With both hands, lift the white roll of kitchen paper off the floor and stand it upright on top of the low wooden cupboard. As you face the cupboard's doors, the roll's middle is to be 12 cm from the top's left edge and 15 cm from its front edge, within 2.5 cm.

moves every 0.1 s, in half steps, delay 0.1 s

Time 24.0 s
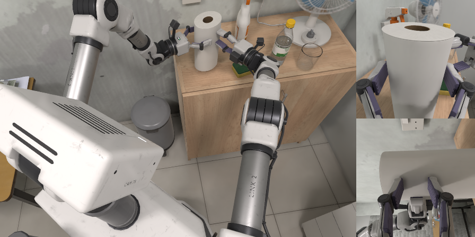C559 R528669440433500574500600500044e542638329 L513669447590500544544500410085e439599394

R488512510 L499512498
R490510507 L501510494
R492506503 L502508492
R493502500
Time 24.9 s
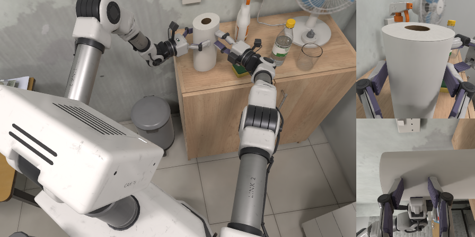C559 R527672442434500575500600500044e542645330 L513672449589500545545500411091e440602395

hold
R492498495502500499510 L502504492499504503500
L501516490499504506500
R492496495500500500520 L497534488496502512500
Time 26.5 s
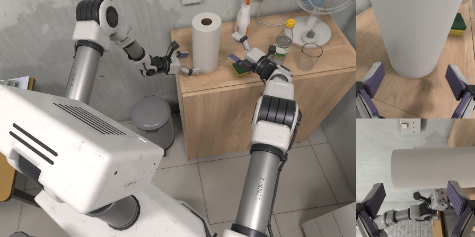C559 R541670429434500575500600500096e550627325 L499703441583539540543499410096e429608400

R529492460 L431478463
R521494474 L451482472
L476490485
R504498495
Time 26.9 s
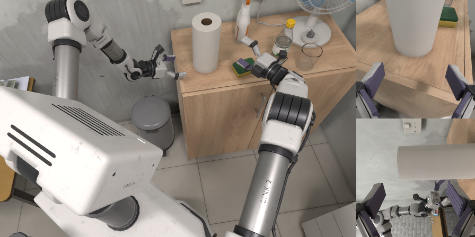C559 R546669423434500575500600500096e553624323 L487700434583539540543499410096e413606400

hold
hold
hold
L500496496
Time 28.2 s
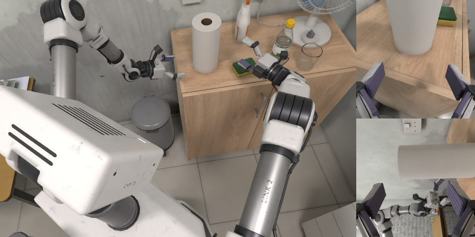C559 R547669422434500575500600500096e553623323 L486699434583539540543499410096e413606400

hold
hold
hold
hold
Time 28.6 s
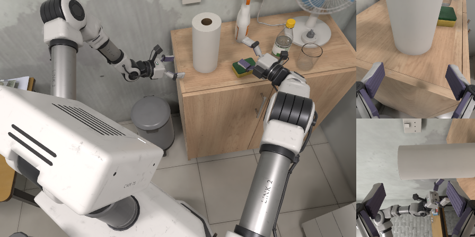C559 R547669422434500575500600500096e553623323 L486699434583539540543499410096e413606400

hold
hold
hold
hold
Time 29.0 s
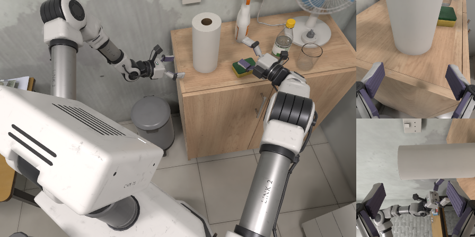C559 R547669422434500575500600500096e553623323 L486699434583539540543499410096e413606400

done
